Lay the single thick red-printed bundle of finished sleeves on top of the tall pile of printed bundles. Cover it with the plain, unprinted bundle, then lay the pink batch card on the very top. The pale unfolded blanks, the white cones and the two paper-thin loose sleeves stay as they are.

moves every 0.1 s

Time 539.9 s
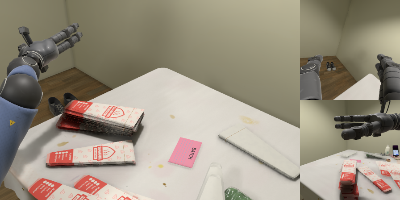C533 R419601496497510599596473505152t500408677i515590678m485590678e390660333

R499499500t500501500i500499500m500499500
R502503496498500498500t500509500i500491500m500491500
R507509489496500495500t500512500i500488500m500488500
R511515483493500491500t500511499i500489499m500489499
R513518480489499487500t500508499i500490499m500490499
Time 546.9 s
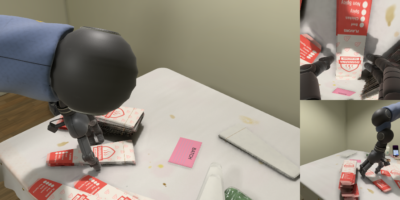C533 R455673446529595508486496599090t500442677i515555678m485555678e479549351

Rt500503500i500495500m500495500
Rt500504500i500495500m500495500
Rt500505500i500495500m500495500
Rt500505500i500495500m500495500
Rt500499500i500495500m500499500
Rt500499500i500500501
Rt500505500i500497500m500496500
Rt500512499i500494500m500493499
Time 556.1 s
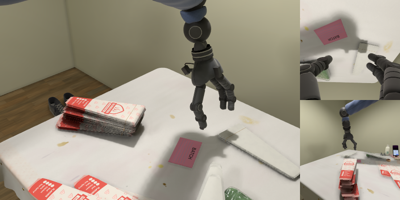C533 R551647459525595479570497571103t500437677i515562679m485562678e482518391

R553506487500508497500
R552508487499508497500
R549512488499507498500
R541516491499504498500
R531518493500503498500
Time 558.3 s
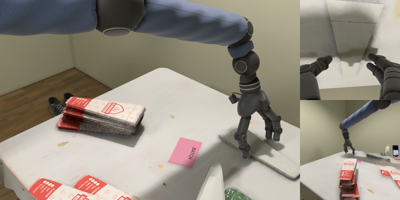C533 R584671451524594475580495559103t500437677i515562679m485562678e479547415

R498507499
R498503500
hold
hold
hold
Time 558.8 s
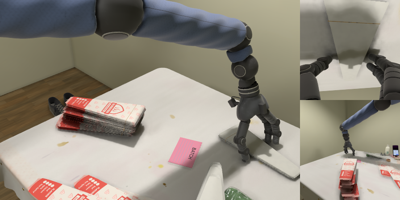C533 R584674451524594475580495559103t500436676i515562679m485562678e479549416

R498500499
R498501499
hold
R498501500t500499500
Ri500500499
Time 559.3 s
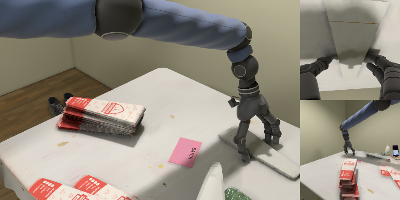C533 R584674451524594474580496559103t500436676i515562678m485562678e479550417

hold
Rt500505501i500497500m500496500
R498499500t500502500i500499500m500499500
R498497499t500507500i500495500m500495500
Rt500512500i500491500m500492500
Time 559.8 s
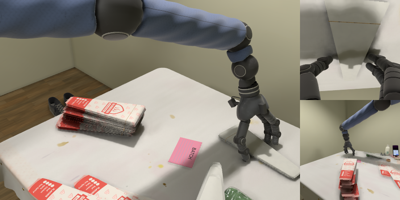C533 R584674451524594474580496559097t500440676i515560678m485559678e479550417

Rt500515500i500489500m500490500
Rt500513500i500490500m500491500
Rt500510500i500491500m500492500
Rt500512498i500488499m500489499
Rt500513498i500486499m500489499
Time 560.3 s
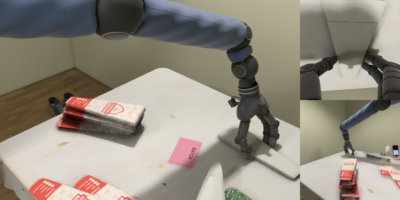C533 R584674451524594475580495559073t500453676i515552678m485544678e479549416

Rt500513498i500485499m500491499
Rt500513499i500483499
hold
Rt500514498
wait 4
R497498499
hold
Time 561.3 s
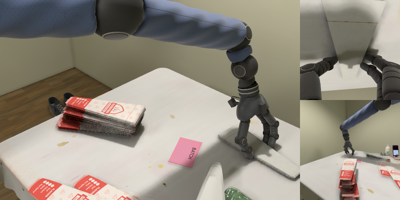C533 R584674451525594475580495559070t500454676i515551678m485542677e479549415

hold
hold
R498491499
R498483499
R498471499
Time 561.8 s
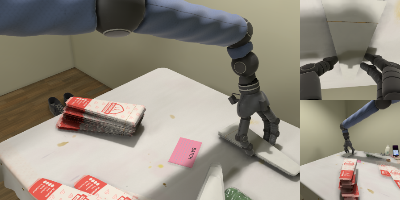C533 R584669451525594475580495559070t500454676i515551678m485542677e480546414

R497461499e501481500
R496452500500497500500e503471493
R494450500500492500500
R488457501500485501500
R481466503500480501500
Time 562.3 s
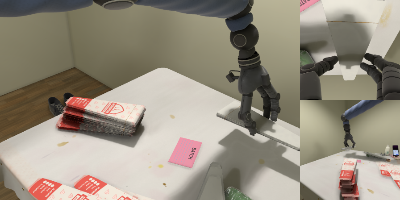C533 R581647452528594479570495572070t500454676i515551678m485542677e482528401

R473475504500476500500
R469481506500473500500e501490451
R465486506499471501500e500504449
R465490507500470501500e499506453
R464494508500470501500
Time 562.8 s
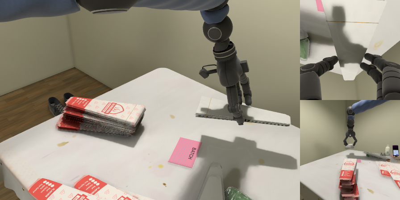C533 R564640455535593496526495597070t500454676i515551678m485542677e482521374

R464497508500471500500
R464498508500471500500
R464499507500470501500e495500469
R464499508500470501500e494500470
R464500508501471501500e495508472
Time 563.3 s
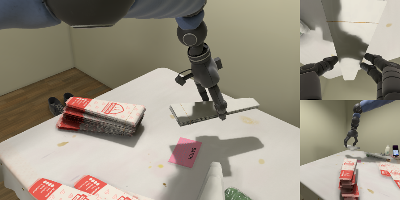C533 R545639460533593514472496596070t500454676i515551678m485542677e479520355

R464500508501471501500e495517471
R465499508500470501500e495514475
R465499508500470501500e495507480
R465498509500471501500e496502486
R465498509500471501500e497502489
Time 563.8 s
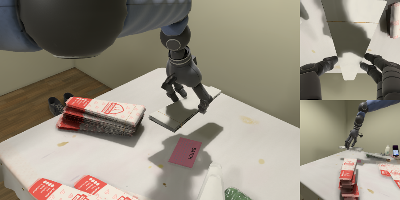C533 R527639465520594529427495568070t500454676i515551678m485542677e476523343

R465499508500470500500e497501490
R464499508501470500500
R465499508500471501500
R466498509500471501500
R466498510500471501500e502498507
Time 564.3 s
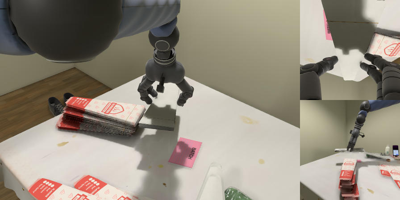C533 R508639469503594535402495520070t500454676i515551678m485542677e475523340

R465498509500470501500e502494508
R465498509500470500500
R465499509500471500500
R465498510500471500500
R464498510499471501500
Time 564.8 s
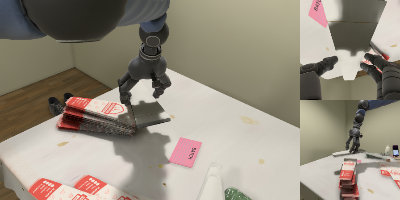C533 R490639474484593532406495467070t500454676i515551678m485542677e477520346

R464498510499470501500
R465499510500471500500e506501524
R465499510500471500500e506501527
R464500509500471500500
R464500510499471500500
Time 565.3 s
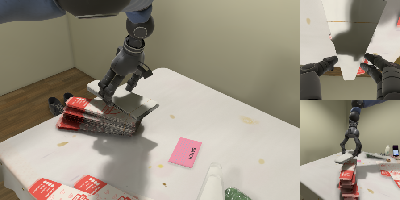C533 R471640479470594519437495423070t500454676i515551678m485542677e479518360

R465503510499474500500
R467505510500477500500
R474509507500483501500
R483509504500488501500
R492506502500494500500
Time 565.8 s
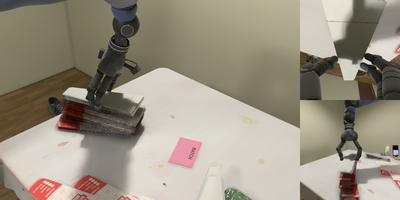C533 R458644482465593508466495406070t500454676i515551678m485542677e481516375

hold
R498499500
hold
hold
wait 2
R500498501
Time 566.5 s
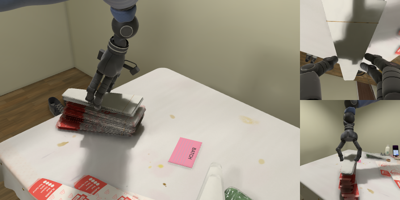C533 R458644482465593508466495406070t500454676i515551678m485542677e481516376

hold
hold
hold
R499504500e500500506
R500509500e501504506
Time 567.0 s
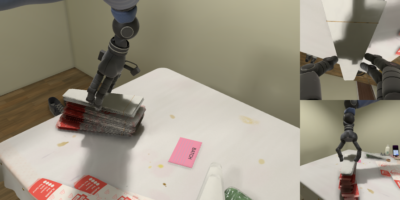C533 R459646482465593508466495406070t500454676i515551678m485542677e481516376

R500511501e501506507
R500511500e501507504
R500509500e501508503
R500506500
hold
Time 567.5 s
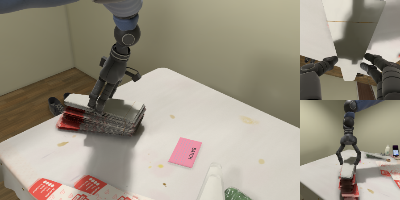C533 R459650483465593508466495406070t500454676i515551678m485542677e482519378

hold
Rt500510499i500487499m500497501
R498499500t500503500i500496500m500499500
Rt500499500i500501500m500501500
Rt500498500i500502500m500502500
Rt500497500i500503500m500504500
Rt500496500i500504500m500505500
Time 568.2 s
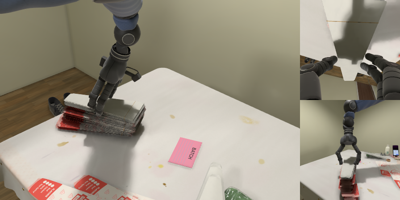C533 R459650483465593508466495406075t500451676i515554678m485543677e482519378

Rt500487500i500512500m500519501
Rt500486500i500513500m500525500
Ri500507500m500519500
Ri500500499m500506500
R499496500i500497499m500498500
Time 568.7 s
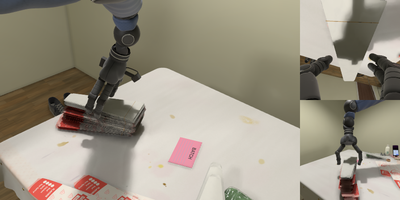C533 R459651483465593508466495406106t500437677i515566679m485566678e482519378

R499487500
R501477499500499500500t500506500i500496500m500496500
R509471495501496499500t500511500i500489500m500488500
R519472490502493497500i500487500m500487500
R526481486503488496500t500507500i500487500m500487500e498496488
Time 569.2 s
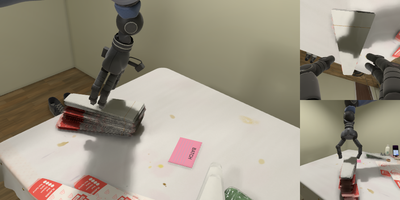C533 R463640481467594508471497404086t500445677i515554678m485554678e481513374

R531491484504483495500t500504500i500495500m500495500e499502490
R533499483505479494500t500504500i500495500m500495500e499500494
R534501484505477492500t500504500e500503493
R533503484505475492500t500501500i500499500m500499500e501509493
R532505483504475492500t500504500i500496500m500496500
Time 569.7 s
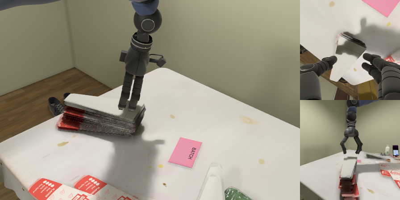C533 R482640472474597506509508401073t500451677i515547678m485547678e480515368

R532505483504475492500t500502500i500499500m500499500
R533504484504475492500t500505500i500496500m500496500
R532505483503474492500t500501500i500501500m500500501e500506494
R532505483502474492500e501510495
R532507483502474492500t500498500m500501500e501507498
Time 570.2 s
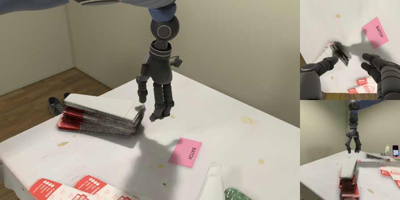C533 R500643463485599503554511417068t500454677i515545678m485545678e480516365

R533507484501475492500t500499500
R531510484501475493500
R530512484500475493500
R530515485500477493500
R527518486500480494500
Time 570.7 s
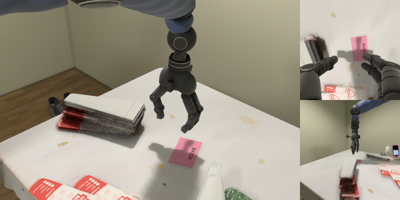C533 R518650455496600501586504449070t500453677i515546678m485545678e480516364

R522521488499485496500
R516523491499490497500e502507509
R509519496500495498500
R503513498500498498500
R500506499
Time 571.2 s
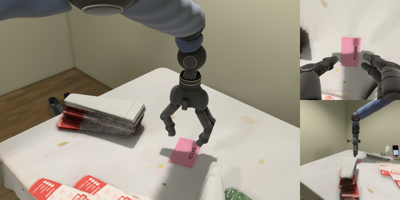C533 R526661451500600500593500464070t500453677i515546678m485545678e481519367

hold
hold
hold
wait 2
R498498501
hold
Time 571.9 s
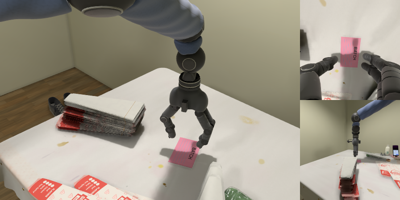C533 R526662451501600500593499464070t500453677i515546678m485545678e481520367

hold
R499498500
hold
R499499500
R499504500
R499510501
R500516501
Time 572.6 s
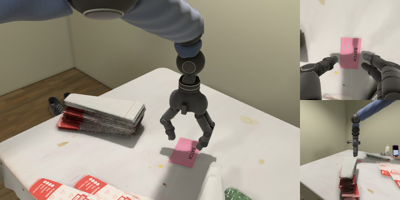C533 R526665451500600500593499464070t500453677i515546678m485545678e481521368

R500519501500501500500
R499519500
R499516500
R499512500
R499508500
